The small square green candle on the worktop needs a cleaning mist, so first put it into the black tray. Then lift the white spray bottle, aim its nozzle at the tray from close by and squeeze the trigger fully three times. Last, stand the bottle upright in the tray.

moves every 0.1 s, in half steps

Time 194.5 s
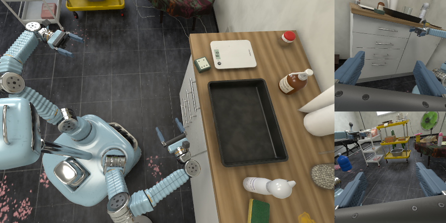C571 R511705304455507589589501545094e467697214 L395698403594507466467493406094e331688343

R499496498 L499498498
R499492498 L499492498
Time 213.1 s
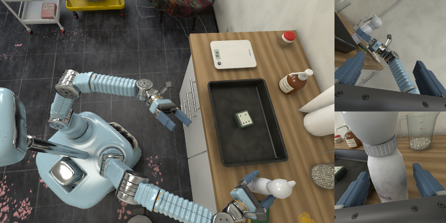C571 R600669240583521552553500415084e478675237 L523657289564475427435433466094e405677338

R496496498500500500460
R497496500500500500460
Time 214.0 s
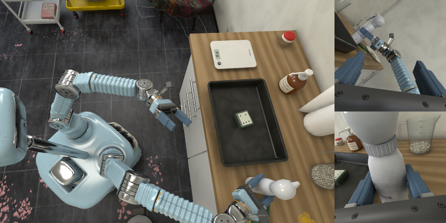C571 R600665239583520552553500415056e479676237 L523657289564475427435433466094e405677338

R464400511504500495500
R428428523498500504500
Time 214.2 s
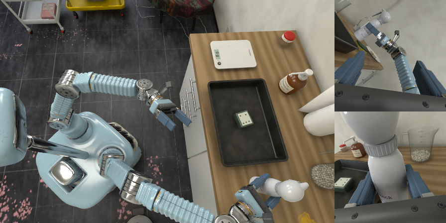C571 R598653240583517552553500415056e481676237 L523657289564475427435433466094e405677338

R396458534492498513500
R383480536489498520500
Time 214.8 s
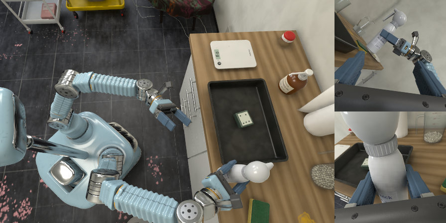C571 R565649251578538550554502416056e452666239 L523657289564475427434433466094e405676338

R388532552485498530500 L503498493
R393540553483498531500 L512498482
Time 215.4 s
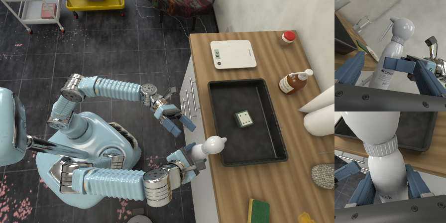C571 R538662266562565544554505416056e431665246 L528658284564475427435433466094e411680335

R458528527493498515500
R479510512
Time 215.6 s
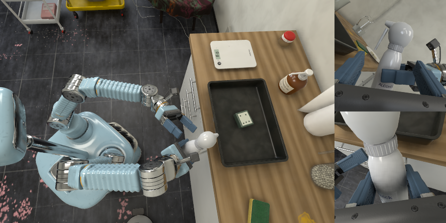C571 R531667270557571541554506416056e428665248 L528658283564475427435433466094e412680335

R492500503
R497496500500500500500
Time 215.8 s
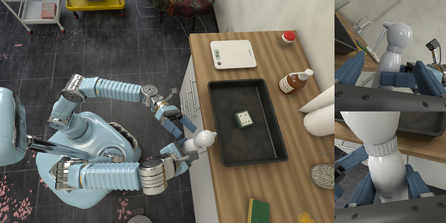C571 R531668271556572541554506416056e428665248 L528658283564475427435433466094e412680335

hold
L500496497498500501497
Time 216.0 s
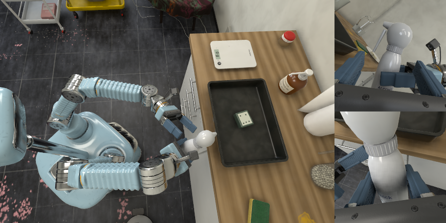C571 R531668271556572541554506416056e428665248 L528658283564475427435433466094e412680335

L513492481
L531488461
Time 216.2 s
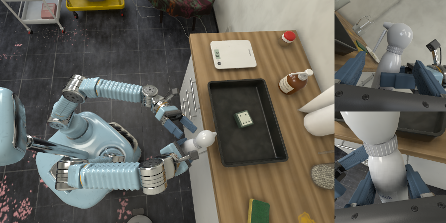C571 R531668271556572541554506416056e428665248 L529658282564475427435432466091e413680334

L540484450498500501500
L540482452
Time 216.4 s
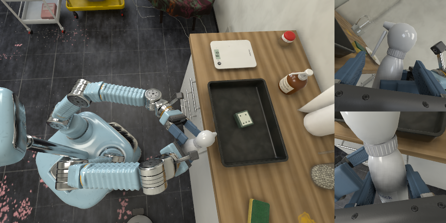C571 R531668271556572541554506416056e428665248 L534657277564475427435432467091e418684330

L531482461
L524486468
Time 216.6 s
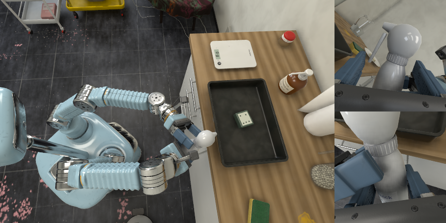C571 R531668271556572541554506416056e428665248 L538655272564475427436431467091e423688326

L513490484500498500500
hold
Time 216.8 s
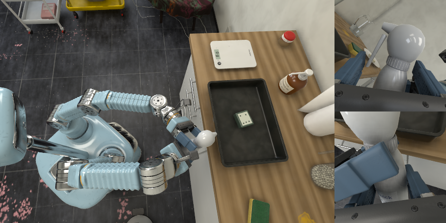C571 R531668271556572541554506416056e428665248 L540654270564475427436431466091e425691323

hold
L496496501500500500460
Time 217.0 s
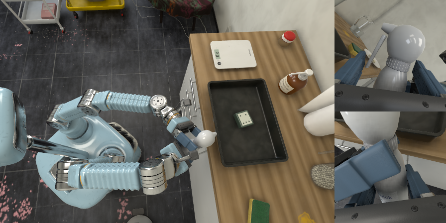C571 R531668271556572541554506416056e428665248 L540654270565475428436431466091e425691323

L497498500500500500460
L497498500500500500461
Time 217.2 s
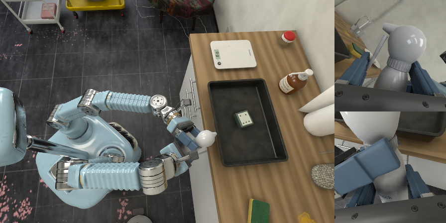C571 R531668271556572541554506416056e428665248 L540654270565475428436431466070e425691323

hold
hold
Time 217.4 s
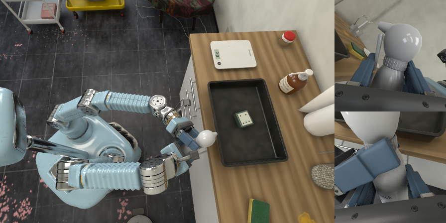C571 R531668271556572541554506416056e428665248 L539654270564475428436431467055e425690323

hold
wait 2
L500500503502500499525
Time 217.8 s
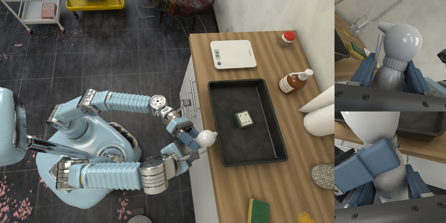C571 R531668271556572541554506416056e428665248 L539654270564475428436431467055e425690323

hold
hold
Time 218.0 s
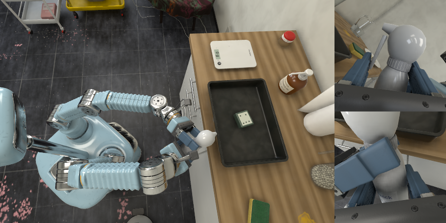C571 R531668271556572541554506416056e428665248 L540655271564476428436431466078e426691323

hold
hold
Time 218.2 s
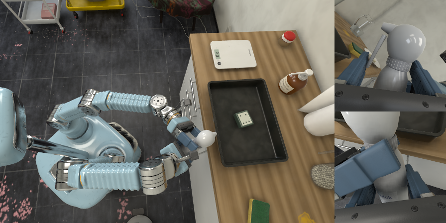C571 R531668271556572541554506416056e428665248 L540654270564476427436431466080e425691323

L497496500499500498464
hold
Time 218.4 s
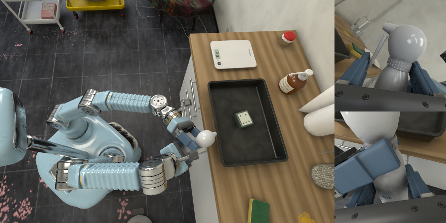C571 R531668271556572541554506416056e428665248 L540654270564475427435431467070e426691323

L496494501500500500500
hold
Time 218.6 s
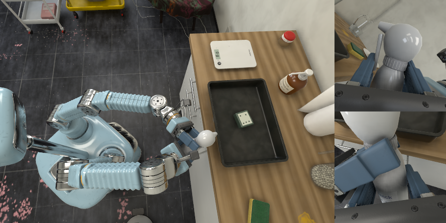C571 R531668271556572541554506416056e428665248 L539654270564475427436431467055e425691323

hold
hold
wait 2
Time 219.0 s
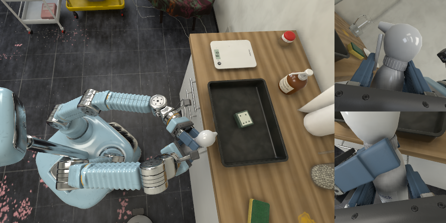C571 R531668271556572541554506416056e428665248 L539654270564475427436431467055e425691323

L501500502500498500525
hold
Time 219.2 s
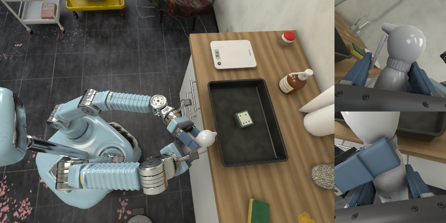C571 R531668271556572541554506416056e428665248 L540654270565475428436431466077e425691323

hold
L496496501
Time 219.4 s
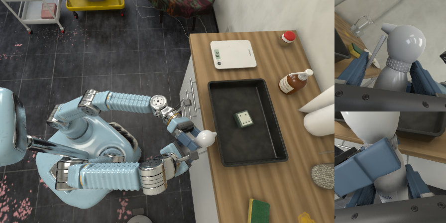C571 R531668271556572541554506416056e428665248 L540654270565475428436431466080e425691323

L496496501500500500464
hold
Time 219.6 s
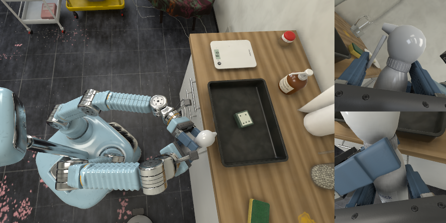C571 R531668271556572541554506416056e428665248 L540654270565475428436431466072e425691323

hold
hold
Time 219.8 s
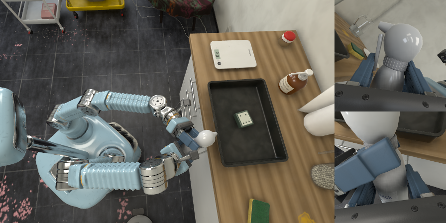C571 R531668271556572541554506416056e428665248 L539654270564475428436431467056e425690323

hold
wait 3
L500500503502500499535
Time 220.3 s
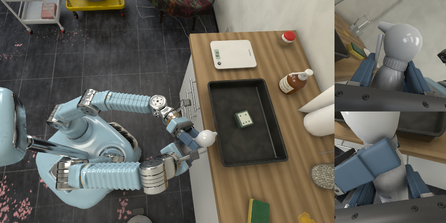C571 R531668271556572541554506416056e428665248 L539654270564475428436431467055e425690323

hold
hold
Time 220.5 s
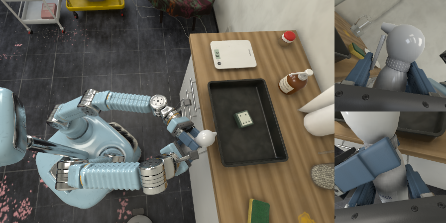C571 R531668271556572541554506416056e428665248 L540654270565476428436431466074e426691323

hold
hold
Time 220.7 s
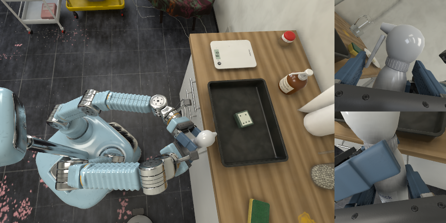C571 R531668271556572541554506416056e428665248 L540654270564475427436431466090e425691323

L498498501
L489502512
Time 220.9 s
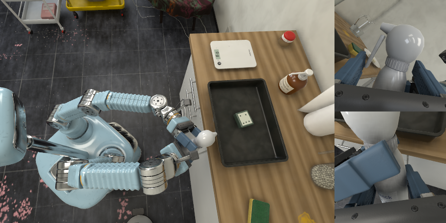C571 R531668271556572541554506416056e428665248 L540654270564475427436431466090e425691323

L471508532e461462528
L447512550504500499504e435442543
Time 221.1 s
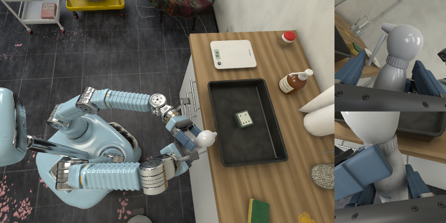C571 R531668271556572541554506416056e428665248 L538655273564475428436431466090e422688326

L427514556512502499500
R507488500502500496500 L418512550520504498500
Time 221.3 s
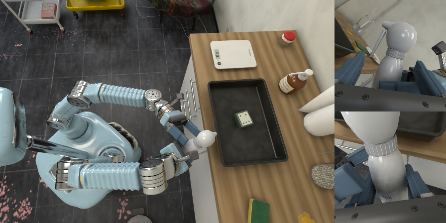C571 R531668271556572541554506416056e428665248 L533656277564476427436432465094e415681331

R525474504506498491500 L418508536530506498500
R552456508512496482500 L422504525537506496500
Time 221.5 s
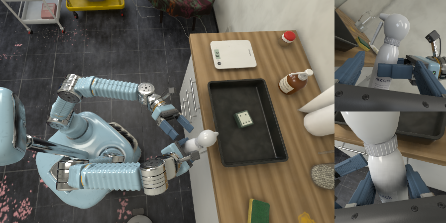C571 R533666271557570542554506416056e430664247 L523658283563483424434437459094e407676334

R578440511516494474500 L424502521539506497500
R597432513519494467500 L433502520535506497500
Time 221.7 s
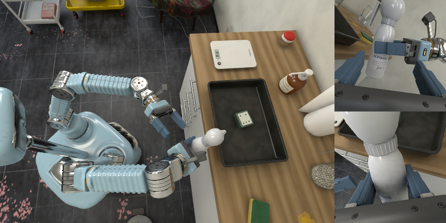C571 R540661272562563547557506418056e435664246 L516659285562492422433443453094e401673335

R606434516520492466500 L445502516528504498500
R609446516520492466500 L465500510519504499500
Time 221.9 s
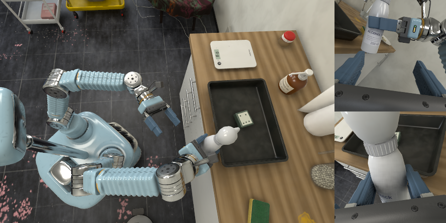C571 R551655274567553552559505420056e443664244 L511659287560499420431449448094e396671336

R614458516520494466500 L482498505
R614472516520494466500
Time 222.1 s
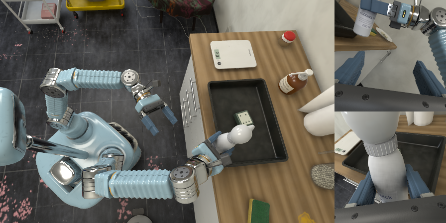C571 R563651275570542557562503422056e451665242 L509659287560503420431451447094e395670336

R612486514519494467500
R601496512517494471500
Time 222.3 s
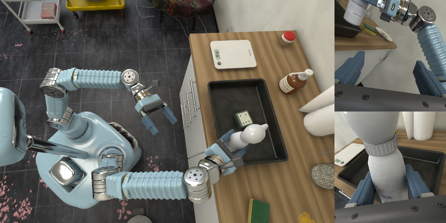C571 R574650277573531561564502423056e459667241 L509659288560503420431451447094e395670336

R580502510514496478500
R548500505510498486500
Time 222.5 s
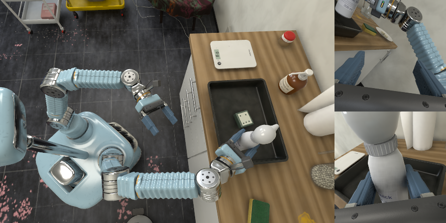C571 R583651278574522564566500424056e466669241 L509659288560503420431451447094e395671336

R520498503
hold
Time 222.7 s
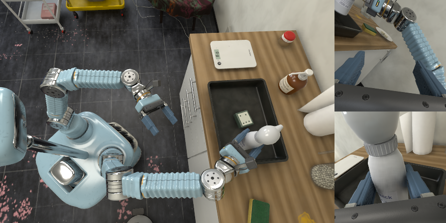C571 R586651278574519564566500425056e468670241 L509659288560503420431451447094e394670336

hold
hold
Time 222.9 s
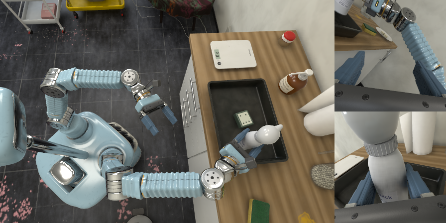C571 R586651278574519564566500425056e468670241 L509659288559503420431451447094e394670336

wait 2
L496496498
hold
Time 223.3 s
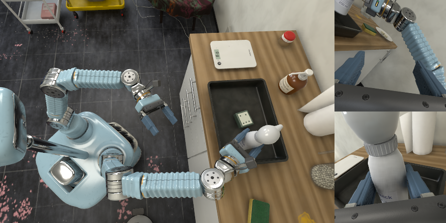C571 R586651279574519564566500425056e468670241 L509659287559503420431451447094e395671336

hold
hold
R497512500
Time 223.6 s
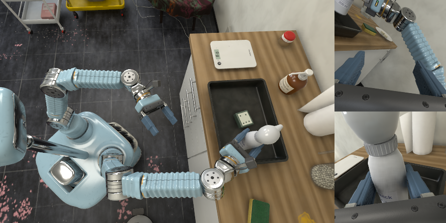C571 R586651279574519564566500425056e468670241 L509659287559503420431451447094e394670336

R499534498
R499556498498502501500
